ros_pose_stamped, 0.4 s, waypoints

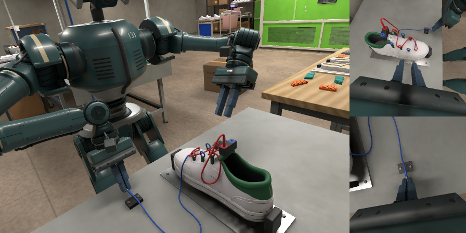R 355 -175 29, 35 -1 -94, -1 -100 0, 2. L 471 96 179, 11 -62 -77, -99 3 -17, 20. Base. Camera 822 -339 447, -71 55 -44, 65 76 -11
right_pose: {position: {x: 0.3551, y: -0.1751, z: 0.0294}, orientation: {x: 0.984, y: -0.003, z: 0.176, w: 0.002}}
right_gripper: {position: 0.0023}
left_pose: {position: {x: 0.4709, y: 0.0962, z: 0.1790}, orientation: {x: 0.636, y: -0.694, z: 0.284, w: 0.179}}
left_gripper: {position: 0.0204}
base: {forward: 0.0000, left: 0.0000, turn_left: 0.000}

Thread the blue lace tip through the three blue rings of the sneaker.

right_pose: {position: {x: 0.3625, y: -0.1515, z: 0.0749}, orientation: {x: 0.978, y: 0.104, z: 0.179, w: 0.020}}
right_gripper: {position: 0.0002}
left_pose: {position: {x: 0.4668, y: 0.0840, z: 0.1772}, orientation: {x: 0.600, y: -0.725, z: 0.261, w: 0.215}}
left_gripper: {position: 0.0197}
base: {forward: -0.0003, left: -0.0002, turn_left: 0.000}
